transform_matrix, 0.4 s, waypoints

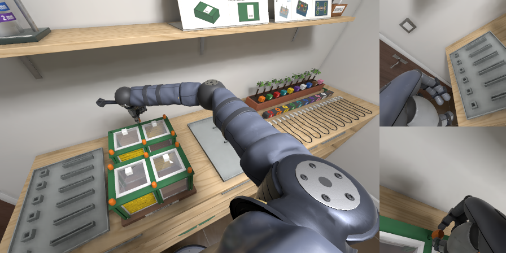R 710 -185 225, 2 -1 -100, 87 -49 2, 6, tips 15 31 125, 15 60 126, 7 44 67, -10 41 59, -21 41 54. L 420 370 351, 0 0 -100, -100 0 0, 18, tips 15 -30 124, 24 -63 125, 6 -64 126, -10 -40 66, -22 -39 59. Base. Head -38 44. Camera 115 -51 693, 57 -45 -69, -62 -78 0
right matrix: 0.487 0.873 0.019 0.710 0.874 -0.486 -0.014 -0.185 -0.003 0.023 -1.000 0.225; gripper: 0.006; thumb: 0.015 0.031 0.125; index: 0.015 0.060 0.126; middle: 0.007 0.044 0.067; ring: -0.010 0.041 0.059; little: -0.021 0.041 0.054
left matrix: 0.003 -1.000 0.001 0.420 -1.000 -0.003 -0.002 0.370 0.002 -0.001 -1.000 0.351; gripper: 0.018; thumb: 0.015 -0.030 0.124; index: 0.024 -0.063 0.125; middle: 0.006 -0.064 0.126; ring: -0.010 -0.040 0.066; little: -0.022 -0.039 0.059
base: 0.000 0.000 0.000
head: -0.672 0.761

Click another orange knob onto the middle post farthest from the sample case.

right matrix: 0.487 0.873 0.020 0.710 0.873 -0.487 -0.012 -0.181 -0.001 0.023 -1.000 0.224; gripper: 0.000; thumb: 0.016 0.033 0.123; index: 0.015 0.057 0.125; middle: 0.007 0.044 0.069; ring: -0.010 0.041 0.062; little: -0.021 0.040 0.056
left middle: 0.006 -0.065 0.125; ring: -0.010 -0.041 0.065; little: -0.021 -0.039 0.059
head: -0.670 0.762
